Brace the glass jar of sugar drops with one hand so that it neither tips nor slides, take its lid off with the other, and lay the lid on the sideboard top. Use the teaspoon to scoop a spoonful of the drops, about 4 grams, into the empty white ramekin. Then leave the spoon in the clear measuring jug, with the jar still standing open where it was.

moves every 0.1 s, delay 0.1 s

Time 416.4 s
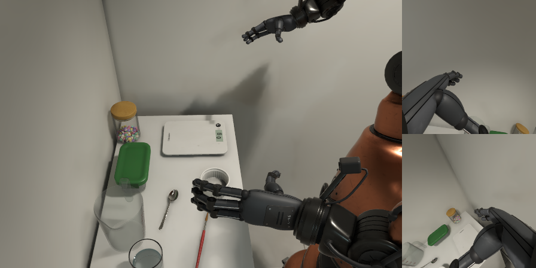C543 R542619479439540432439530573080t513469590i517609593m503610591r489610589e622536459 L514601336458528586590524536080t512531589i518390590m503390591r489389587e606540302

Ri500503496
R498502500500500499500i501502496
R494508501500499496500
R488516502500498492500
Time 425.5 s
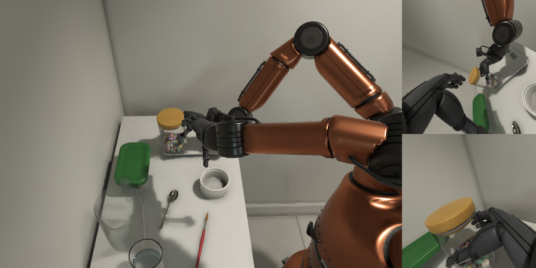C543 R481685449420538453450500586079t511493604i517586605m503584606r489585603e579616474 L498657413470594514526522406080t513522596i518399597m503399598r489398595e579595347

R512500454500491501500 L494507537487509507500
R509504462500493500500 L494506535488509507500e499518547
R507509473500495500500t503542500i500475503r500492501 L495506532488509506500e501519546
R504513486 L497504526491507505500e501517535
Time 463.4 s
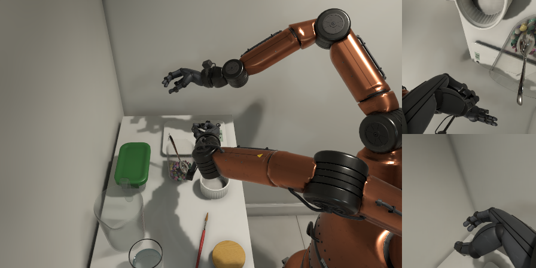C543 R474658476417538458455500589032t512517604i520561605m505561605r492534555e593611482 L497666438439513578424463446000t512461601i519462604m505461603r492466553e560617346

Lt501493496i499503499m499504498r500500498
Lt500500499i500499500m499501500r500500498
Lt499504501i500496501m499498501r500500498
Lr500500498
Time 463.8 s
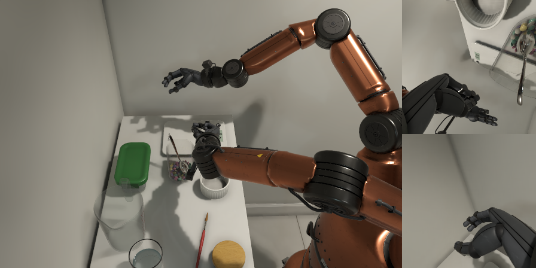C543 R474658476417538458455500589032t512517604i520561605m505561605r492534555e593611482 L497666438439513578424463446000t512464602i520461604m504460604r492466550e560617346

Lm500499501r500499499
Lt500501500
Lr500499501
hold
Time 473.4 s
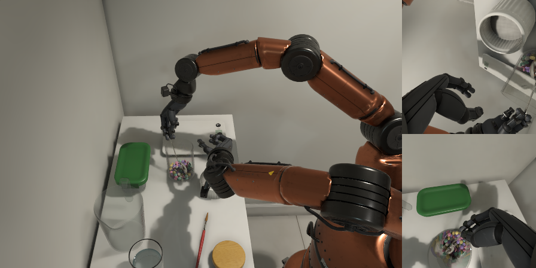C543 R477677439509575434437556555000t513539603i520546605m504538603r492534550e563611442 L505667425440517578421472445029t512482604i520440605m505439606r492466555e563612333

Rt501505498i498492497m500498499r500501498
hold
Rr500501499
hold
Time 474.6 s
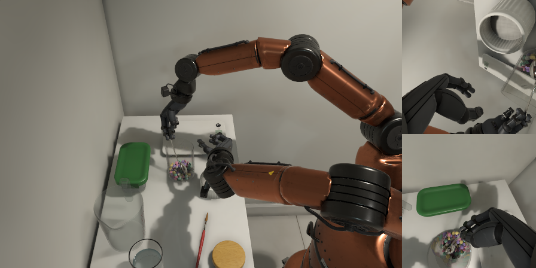C543 R477677439509575434437556555000t513538603i521545605m505537603r492536547e563611442 L505667425440517578421472445029t512482604i520440605m505439606r492466555e563612333

hold
hold
hold
hold
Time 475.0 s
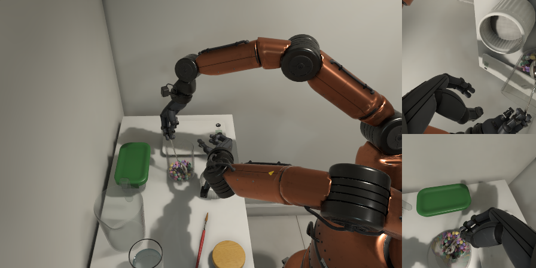C543 R477677439509575434437556555000t513538603i521545605m505537603r492536547e563611442 L505667425440517578421472445029t512482604i520440605m505439606r492466555e563612333

hold
hold
hold
hold
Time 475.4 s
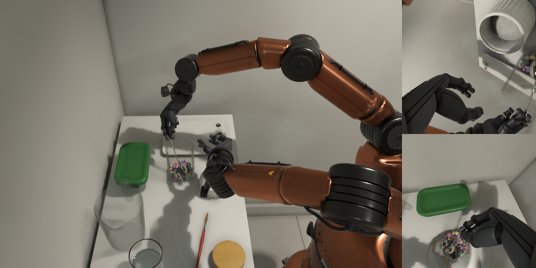C543 R477677439509575434437556555000t513538603i521545605m505537603r492536547e563611442 L505667425440517578421472445029t512482604i520440605m505439606r492466555e563612333

hold
hold
hold
hold
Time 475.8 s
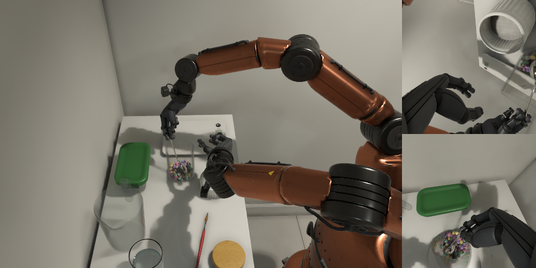C543 R477677439509575434437556555000t513538603i521545605m505537603r492536547e563611442 L505667425440517578421472445029t512482604i520440605m505439606r492466555e563612333

hold
hold
hold
hold
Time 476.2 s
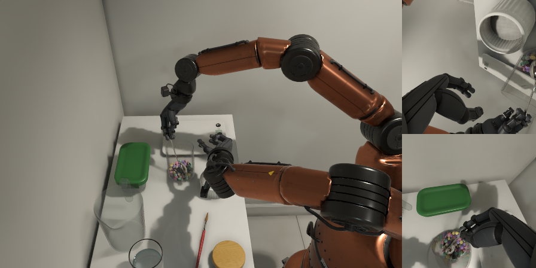C543 R477677439509575434437556555000t513538603i521545605m505537603r492536547e563611442 L505667425440517578421472445029t512482604i520440605m505439606r492466555e563612333

hold
hold
hold
hold
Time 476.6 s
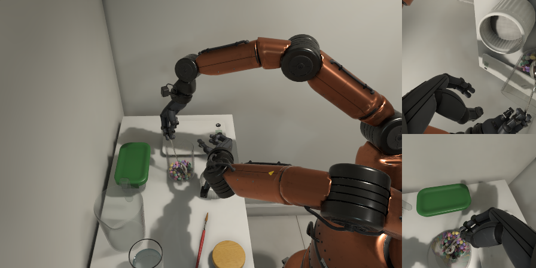C543 R477677439509575434437556555000t513538603i521545605m505537603r492536547e563611442 L505667425440517578421472445029t512482604i520440605m505439606r492466555e563612333

hold
Ri497492496r500501499
hold
hold
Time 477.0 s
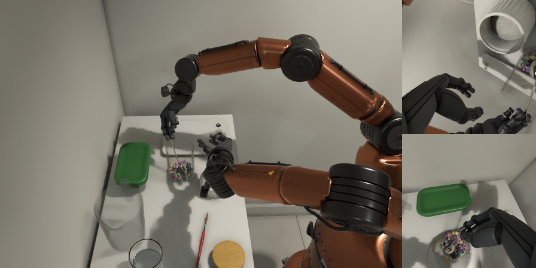C543 R477677439509575434437556555000t513537603i520546605m505537603r492536547e563611442 L505667425440517578421472445029t512482604i520440605m505439606r492466555e563612333

hold
hold
hold
hold
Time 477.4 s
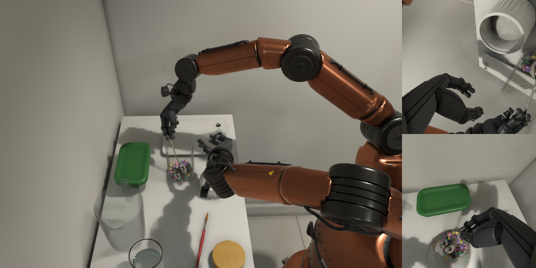C543 R477677439509575434437556555000t513537603i519546605m505537603r492537546e563611442 L505667425440517578421472445029t512482604i520440605m505439606r492466555e563612333

hold
Rt500506498
hold
hold
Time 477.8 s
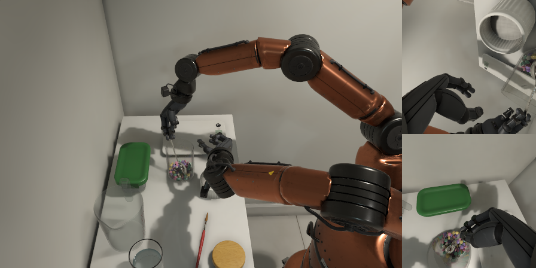C543 R477677439509575434437556555000t513537604i519545605m505537603r492537546e563611442 L505667425440517578421472445029t512482604i520440605m505439606r492466555e563612333

hold
hold
hold
hold
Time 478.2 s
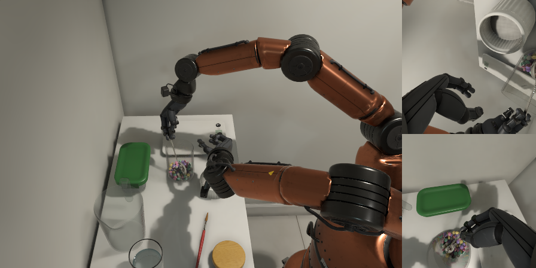C543 R477677439509575434437556555000t513537604i519545605m505537603r492537546e563611442 L505667425440517578421472445029t512482604i520440605m505439606r492466555e563612333

hold
hold
hold
Rt499507498
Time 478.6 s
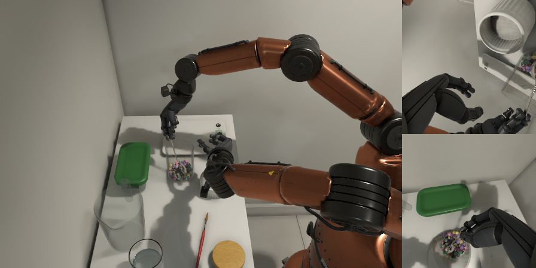C543 R477677439509575434437556555000t513537604i519545605m505537603r492537546e563611442 L505667425440517578421472445029t512482604i520440605m505439606r492466555e563612333

hold
R500495500
R500490500
R502487500500500503500
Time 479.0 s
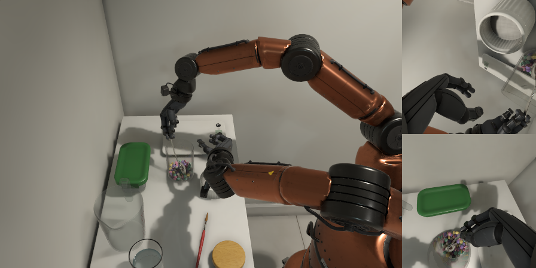C543 R477675439509575434438556555000t513537604i519546605m505537603r492537546e564610442 L505667425440517578421472445029t512482604i520440605m505439606r492466555e563612333

R505487499501498506500
R509488498502496510500
R511490498502495514500
R513491498502495516500
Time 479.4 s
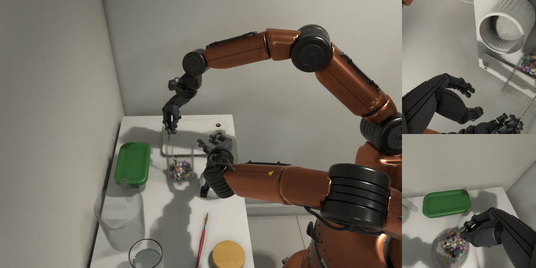C543 R480670439501577436427545552000t513537604i519546605m505537603r492537546e571601444 L505667425440517578421472445029t512482604i520440605m505439606r492466555e563612333

R514492499502495516500
R514493499502495516500
R513495499502495516500
R513498500502494516500
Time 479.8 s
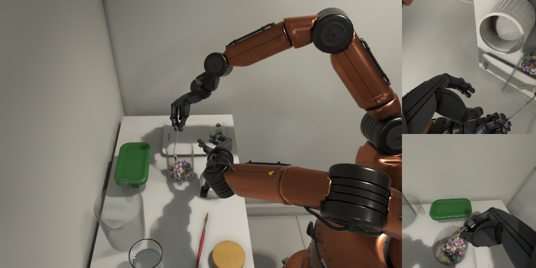C543 R485668438487577438415524547000t513537604i519546605m505537603r492537546e583594451 L505667425440517578421472445029t512482604i520440605m505439606r492466555e563612333

R513501500502494516500t498507497
R512502500502495514500
R510502500502496511500
R509503500502496510500
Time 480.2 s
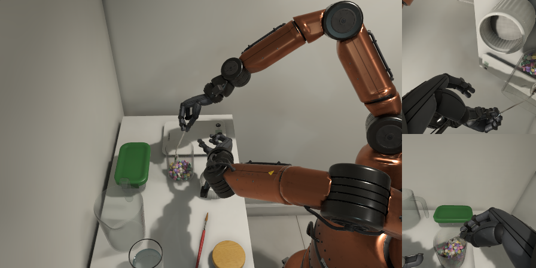C543 R490669439475575439409504541000t513537604i519545605m505537603r492537546e591596464 L505667425440517578421472445029t512482604i520440605m505439606r492466555e563612333

R509504500502497510500
R509503501501497511500
R508500501501496511500
R506498501501497508500
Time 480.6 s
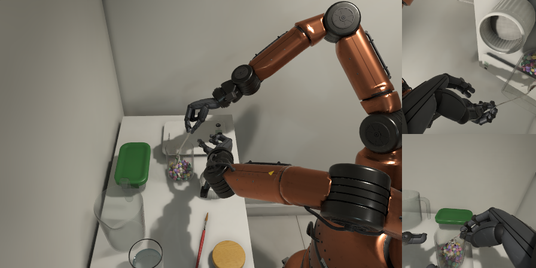C543 R494670439467572439408488536000t513537604i519545605m505537603r492537546e598607482 L505667425440517578421472445029t512482604i520440605m505439606r492466555e563612333

R503499500500498505500i499491497
hold
R501500500
hold
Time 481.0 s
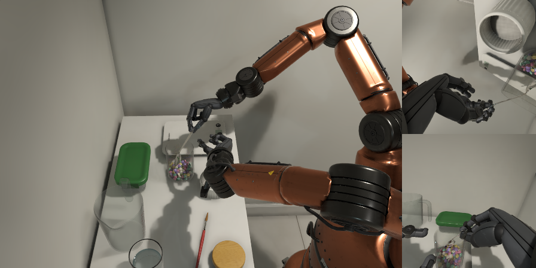C543 R494670439465571439408484535000t513537604i521545605m505537603r492537546e599611485 L505667425440517578421472445029t512482604i520440605m505439606r492466555e563612333

hold
hold
R500501499502499498500
R499502499505497496500
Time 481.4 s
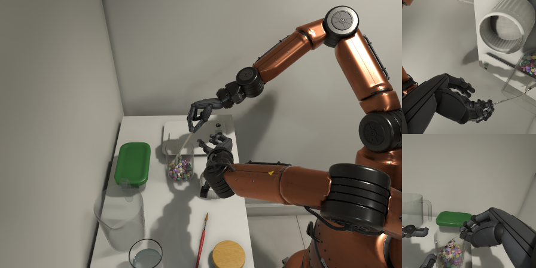C543 R495670439466572439407485534000t513537604i521545605m505537603r492537546e599610484 L505667426440517578421472445029t512482604i520440605m505439606r492466555e563612333

R499502498506496495500
R500503499506496495500
R500503500505497497500
R500504500503499498500
